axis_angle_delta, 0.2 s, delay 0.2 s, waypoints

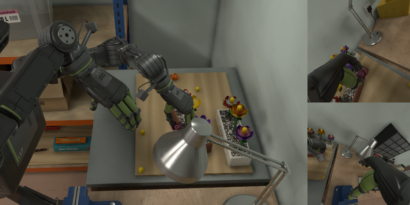R 401 -50 396, 0 0 -100, 97 -25 0, 96, tips 15 -12 123, 21 106 124, 4 106 125, -13 107 122, -28 104 102. L 551 141 165, 0 -1 -100, -96 27 0, 24, tips 15 -27 124, 24 -66 126, 6 -65 124, -10 -41 59, -22 -40 54. Base. Camera 567 -610 998, -9 71 -70, 99 13 0

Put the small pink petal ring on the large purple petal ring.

right position: 0.0 0.0 0.0; rotation: -0.02 0.40 0.92 0.3
left position: 5.8 2.3 6.3; rotation: 0.10 -0.37 -0.92 0.5; gripper: 0.8; thumb: 0.1 -0.3 -0.1; index: -0.1 0.2 -0.1; middle: 0.0 0.1 -0.1; ring: 0.0 0.0 0.0; little: 0.1 0.0 0.1
base: 0.0 0.0 0.0
